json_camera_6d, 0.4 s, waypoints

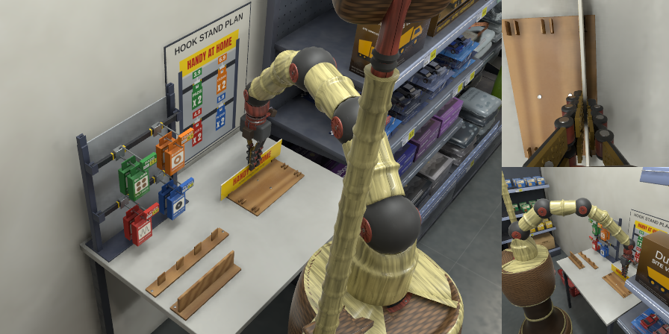R 6 -16 2106, -6 75 66, -77 -45 45, 3. Camera 1447, 6 -75 -66
{"arm": {"position": [0.006, -0.016, 2.106], "rotation": [-0.630, 0.486, -0.606, -0.775, -0.449, 0.446], "gripper": 0.003}}

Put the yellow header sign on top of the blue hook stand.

{"arm": {"position": [0.006, -0.020, 2.102], "rotation": [-0.627, 0.487, -0.608, -0.777, -0.452, 0.438], "gripper": 0.000}}
